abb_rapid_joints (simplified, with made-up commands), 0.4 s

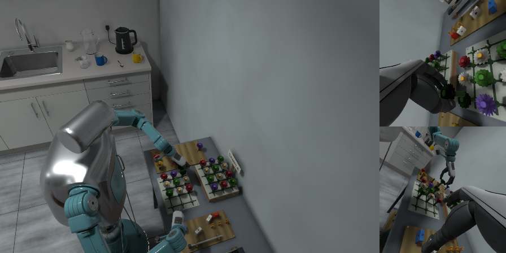R joints 28 49 -30 105 94 -66 -53, 412 -186 193, 5 25 -97, 19 95 26, 96, tips 15 -12 123, 21 106 124, 4 106 125. L joints 41 44 -59 118 22 -72 26, 461 186 148, 17 27 -95, -85 53 0, 37, tips 15 -20 124, 21 -72 126, 4 -71 125. Torso joints 426. Base. Camera 343 -749 1424, 11 70 -70, 99 -9 6
T_ROB_R: MoveAbsJ [27.9,49.2,-29.5,105.1,94.4,-65.9,-52.7], v10, fine, tool0;
T_ROB_R: g_MoveTo 96.0;
T_ROB_R: Set_thumb [15.1,-12.0,123.1];
T_ROB_R: Set_index [21.2,105.7,124.2];
T_ROB_R: Set_middle [4.0,106.3,125.3];
T_ROB_L: MoveAbsJ [40.6,44.2,-59.3,117.6,21.6,-72.1,26.1], v10, fine, tool0;
T_ROB_L: g_MoveTo 36.7;
T_ROB_L: Set_thumb [15.3,-19.8,124.5];
T_ROB_L: Set_index [21.0,-71.8,125.6];
T_ROB_L: Set_middle [4.3,-71.1,125.4];
Set_torso [426.5];
Set_base [0.0,0.0,0.0];

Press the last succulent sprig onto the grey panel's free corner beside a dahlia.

T_ROB_R: MoveAbsJ [27.8,49.1,-29.5,105.0,94.5,-65.9,-52.9], v10, fine, tool0;
T_ROB_R: Set_thumb [15.0,-12.0,123.1];
T_ROB_R: Set_index [21.2,105.6,124.3];
T_ROB_L: MoveAbsJ [47.6,27.3,-64.1,104.1,20.6,-72.6,22.0], v300, fine, tool0;
T_ROB_L: g_MoveTo 33.1;
T_ROB_L: Set_thumb [15.9,-22.0,124.0];
T_ROB_L: Set_index [21.0,-70.0,125.4];
T_ROB_L: Set_middle [4.3,-70.5,125.3];
Set_base [0.1,-0.1,0.0];
